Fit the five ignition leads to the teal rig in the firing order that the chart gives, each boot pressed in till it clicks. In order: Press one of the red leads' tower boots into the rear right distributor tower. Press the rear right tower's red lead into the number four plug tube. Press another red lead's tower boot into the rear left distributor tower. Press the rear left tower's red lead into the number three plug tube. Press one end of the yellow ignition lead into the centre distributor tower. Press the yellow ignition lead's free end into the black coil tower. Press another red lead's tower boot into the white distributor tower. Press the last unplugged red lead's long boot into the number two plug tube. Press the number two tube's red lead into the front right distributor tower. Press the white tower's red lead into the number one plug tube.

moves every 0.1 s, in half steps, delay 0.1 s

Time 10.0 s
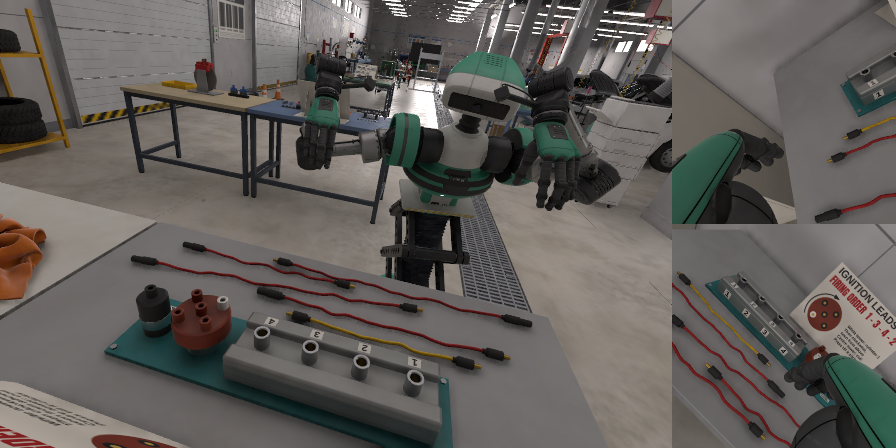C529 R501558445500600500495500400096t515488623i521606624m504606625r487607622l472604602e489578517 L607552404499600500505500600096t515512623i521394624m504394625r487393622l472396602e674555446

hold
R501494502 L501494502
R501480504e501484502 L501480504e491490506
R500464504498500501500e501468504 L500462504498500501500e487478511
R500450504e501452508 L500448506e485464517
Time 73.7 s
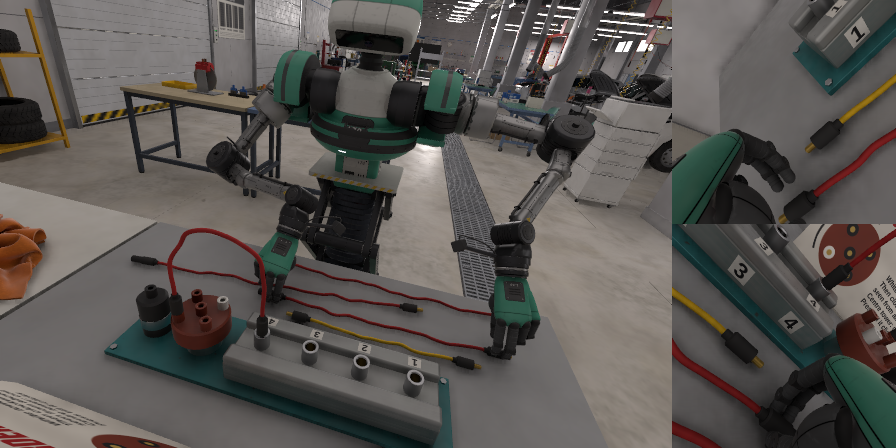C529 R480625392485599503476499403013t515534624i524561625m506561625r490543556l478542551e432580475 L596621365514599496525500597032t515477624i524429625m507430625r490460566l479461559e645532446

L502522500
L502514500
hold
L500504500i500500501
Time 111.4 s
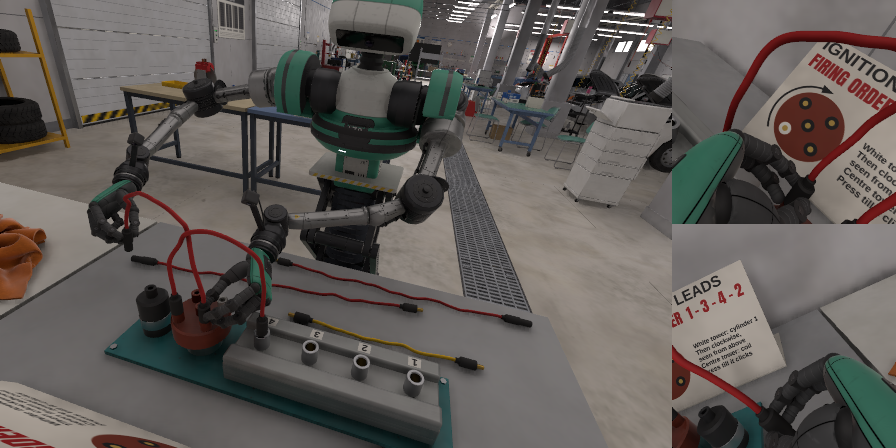C529 R402595394564552443433500426013t515534624i524561625m507561625r490543556l478542551e402545517 L459601352429543445439500579009t527464622i527437626m504442622r490457556l478458551e557570421

L493492496t499501500m499498500
L493486498t499501499i501499499
L494480500t500501499i500498499m499497500
L496476499t499505501i499496500m500495501r500501501l500501501
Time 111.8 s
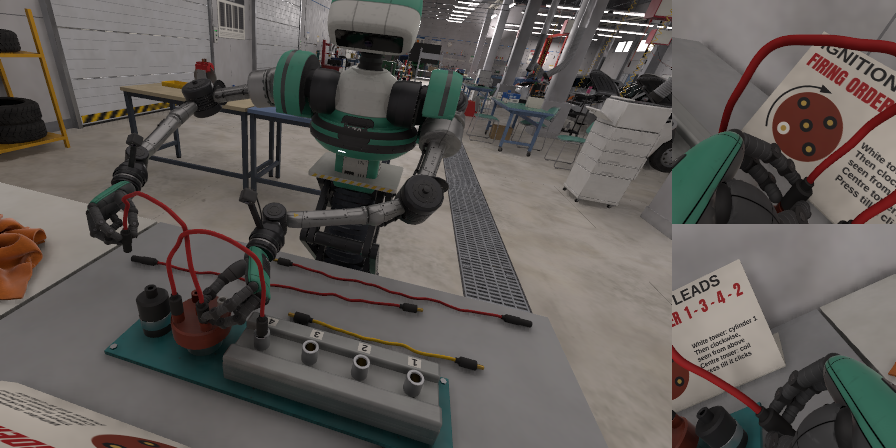C529 R401595393564552443433500426013t515534624i524561625m507561625r490543556l478542551e402545517 L458600351429544445439500579014t525466622i528435626m503440622r490457556l478458551e557570420

Lt494507502i497497500m501492502r500501502l501503503
L500492502t492506502i497499500m502491502r500502506l501502505
Lt493503501m503495502r500501504l500501503
Li499501500m503500501r500503504l500499504
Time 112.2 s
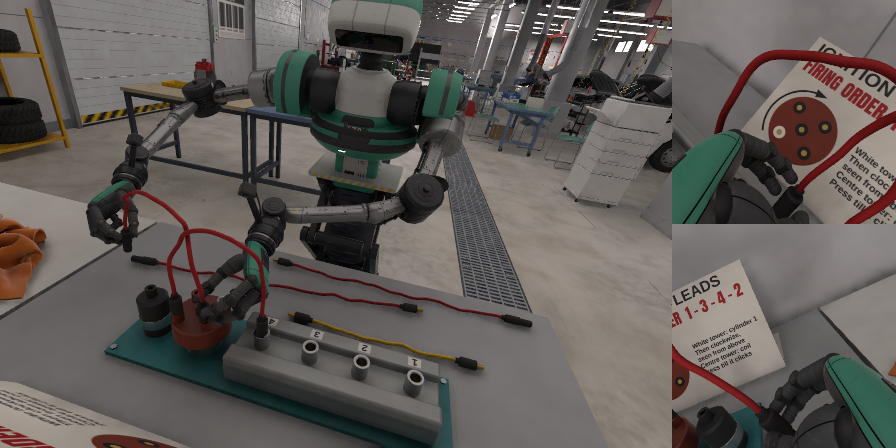C529 R401595393564552443433500426013t515534624i524561625m507561625r490543556l478542551e402545517 L458597351429544445439500579026t519473624i525432625m504431624r490459560l479460554e557569420

Lt498500500i499501500m502503500r500501505l500500503
Lm501502500
Lt499495500i499505500m500504500r500499503l501501503
Rt504524490 Lt499490500i500510500m500509500
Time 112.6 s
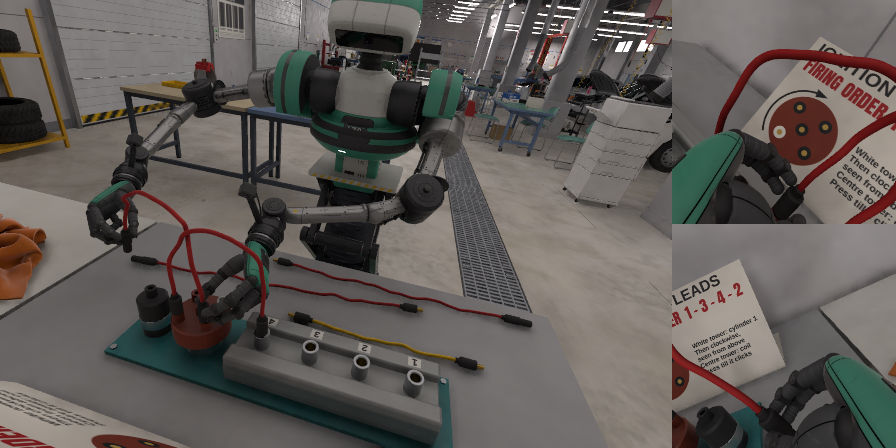C529 R401595393564552443433500426013t515534624i524561625m507561625r490543556l478542551e402545517 L458597351429544445439500579025t516473624i524433625m506433625r490460565l478460558e557569420

Lt500496499i500502499m500502499
Lt501486495i499507497m500506497r500500498l500500498
Lt503471486i497514494m499512493r500500497
Lt505463480i497520492m499518491r500500497l501500497
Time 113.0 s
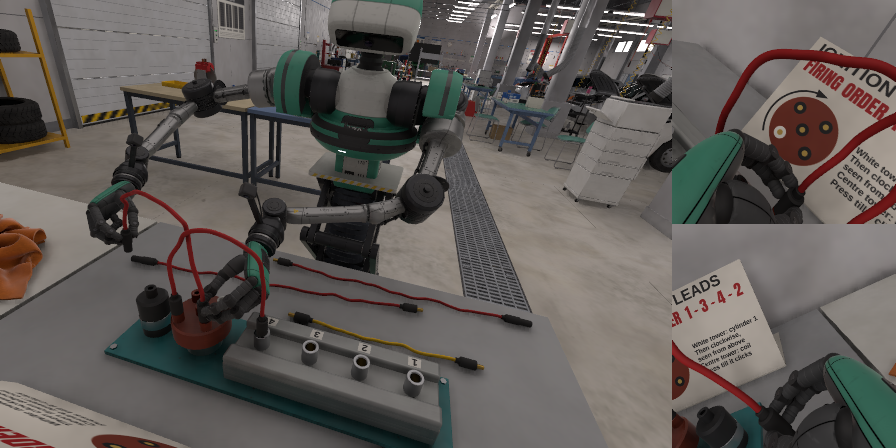C529 R401595393564552443433500426013t516534624i524561625m507561625r490543556l478542551e402545517 L458597351429544445439500579013t515466623i524437625m506438624r490460565l479461559e557569420

Lt505466482r500500497l501499497
Lt504471486i497519493m499516493r500500497
Lt504475489i496517494m499514494r500500497l500500498
Lt504471486i496519493m499516493r500500497l500500498
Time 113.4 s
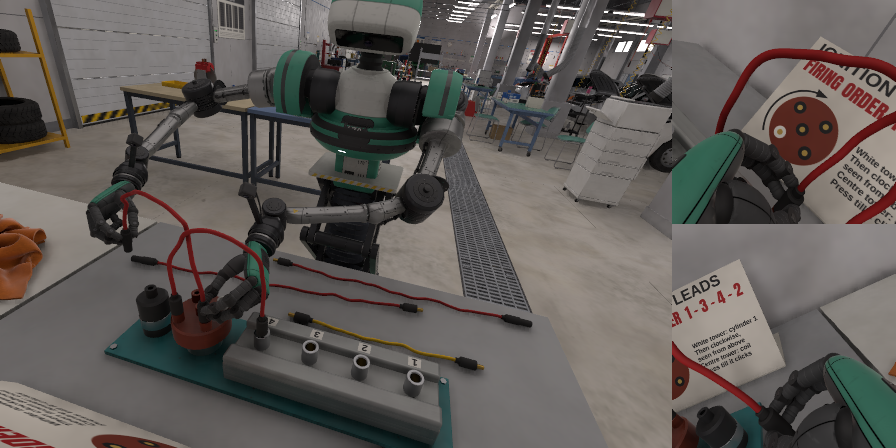C529 R401595393564552443433500426013t516534624i524561625m507561625r490543556l478542551e402545517 L458597351429544445439500579011t515464622i524437625m506438624r490460561l479460555e557569420

Lt504476489i498516494m500513494l500500498
Lr500499497l500499498
Ll500499498
hold
Lr499499499l500499499
L500502500500502500500
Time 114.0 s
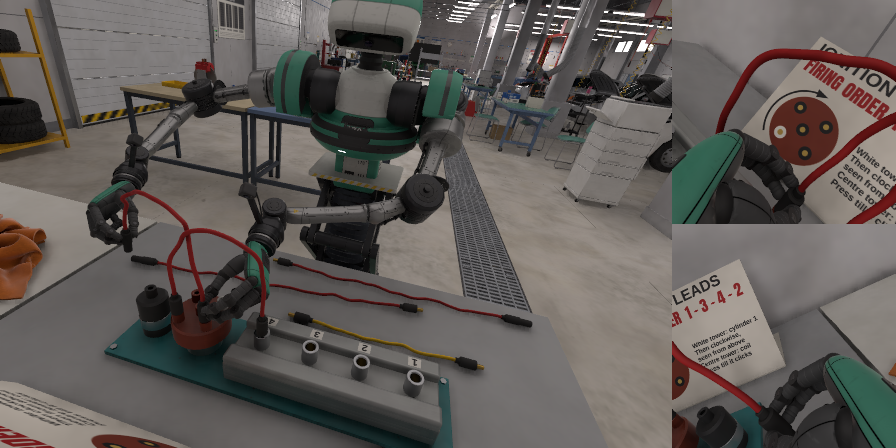C529 R401595393564552443433500426013t516534624i524561625m507561625r490543556l478542551e402545517 L458597351429544445439500579011t515464623i525438625m506439624r490459557l478459552e557569420

L500506500500506500500
L502510500500510500500r500498499
L502516500500512500500t504472487i496518493m499515493
L500520500500502500500t504468484i496520492m499517491
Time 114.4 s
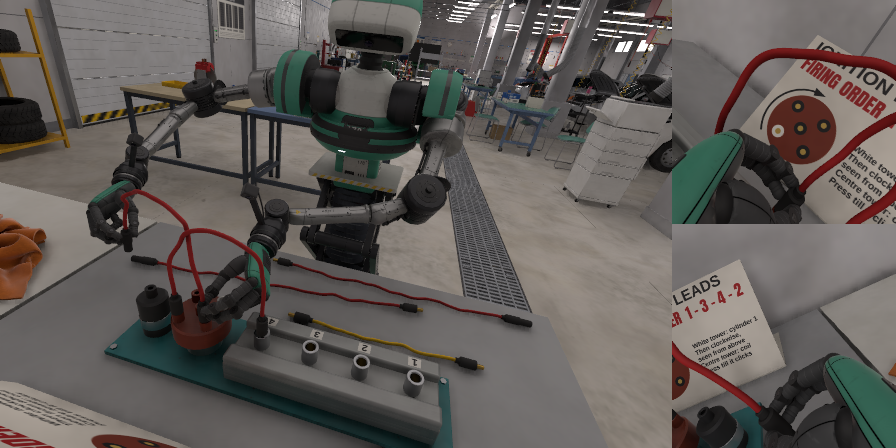C529 R401595393564552443433500426013t516534624i524561625m507561625r490543556l478542551e402545517 L458598351427543447442500581011t516464623i525438625m507439624r490458556l478458551e558570420

L499524502502486500500t504465481i496522491m498519490
L497526503502476500500e456496513
L495526503502474500500e452490512
L498524500503486497500t502467482i494523490
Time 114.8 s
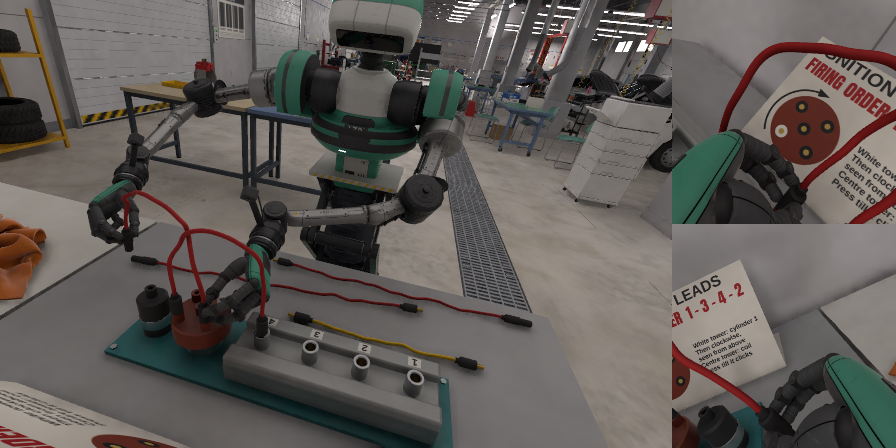C529 R402595394564552443433500426013t516534624i524561625m507561625r490543556l478542551e402545517 L458599352430542442437500577010t518463622i526437625m501439624r490457556l478458551e555570421

L499524496504508499500t503466481i494522491m506516492
L500522494504520499500
hold
hold
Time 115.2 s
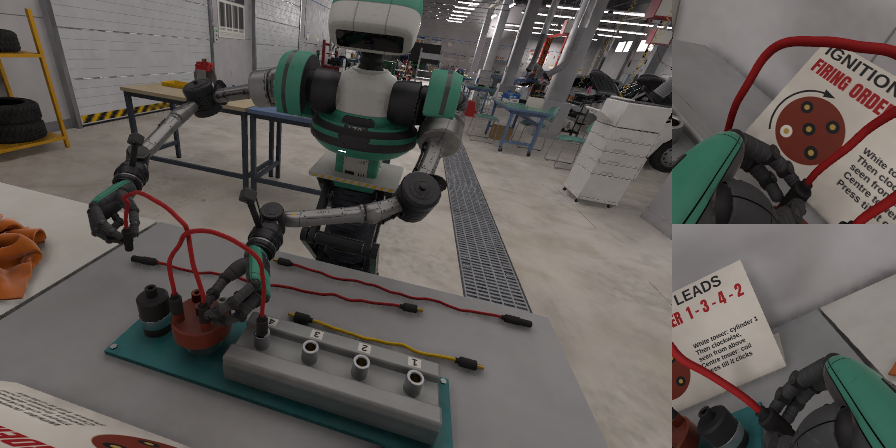C529 R402595394564552443433500426013t516534624i524561625m507561625r490543556l478542551e402545517 L459600352430543443437501578009t523462622i526437626m505439624r490457556l478458551e556569420

hold
L492504494t498474487i495516494m499513494
L495496495t499491496i498506498m500505498
Rt503525490m499488495 L500492498t500501500i501500500m500499500
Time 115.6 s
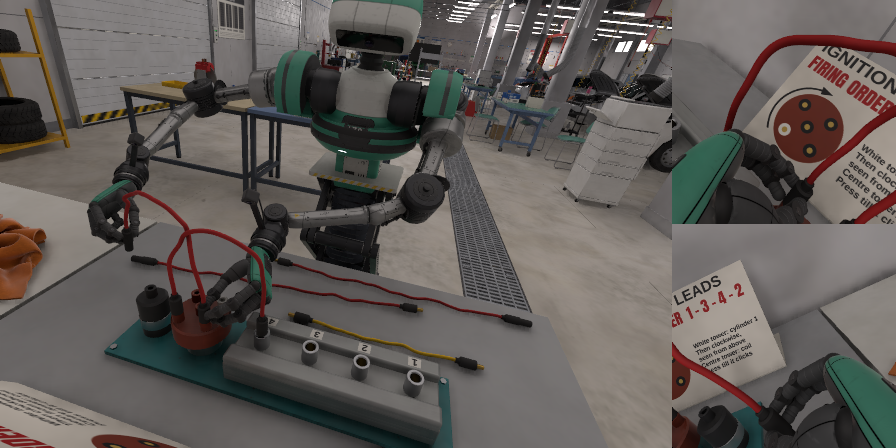C529 R402595394564552443433500426013t516534624i524561625m507561625r490543556l478542551e402545517 L459600352429543444438501579009t524462622i526437626m506439624r490457556l478458551e557569420

L505490503t501501500i501499500
L516480513t501501500i501498500m500498500
L526468520t501501500i500498500m500497500
L529454524t499504500i500498499m500496500r500501501l500500501e539494484
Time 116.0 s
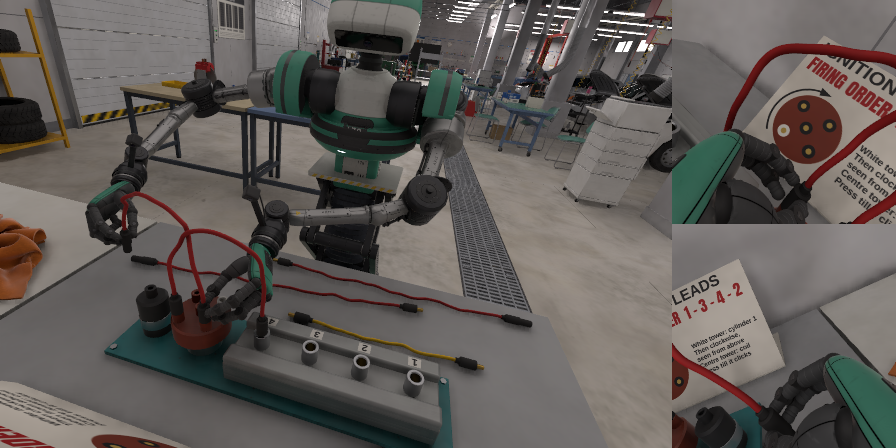C529 R401595393564552443433500426013t516534624i524561625m507561625r490543556l478542551e402545517 L460598353429543445439500579013t523464622i526435626m506438624r490457556l478458551e560570419

L525442518t496506502i498499500m500497501r500502504l501502503e532486481
L518430512t494506502r500501503l500501503e523482484
L510426506t494505501i498500500m500499501r500501506l501502505e515480486
L505440505t496503501m501499501l500500503
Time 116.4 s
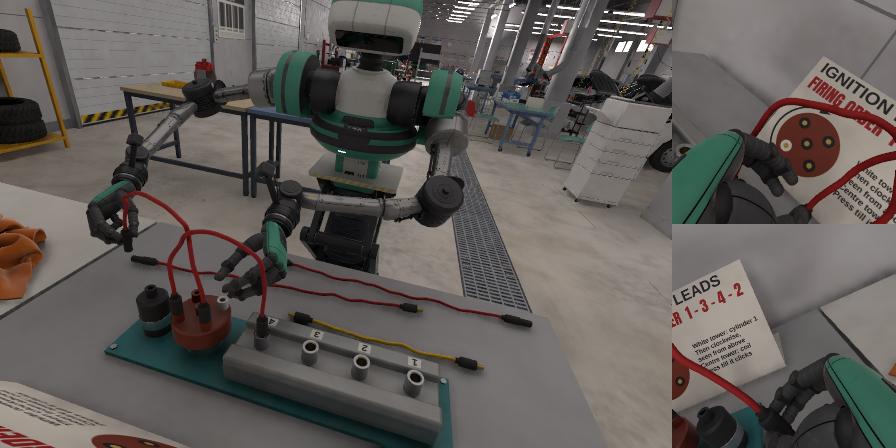C529 R401595393564552443433500426013t516534624i524561625m507561625r490543556l478542551e402545517 L465587357429543445439500579021t520470624i525433626m506434624r490459559l478460554e567568416

L505462503l500500503
L502480501t498501500r500500502l500500502
Lt499500500r500500502
Lr500500502
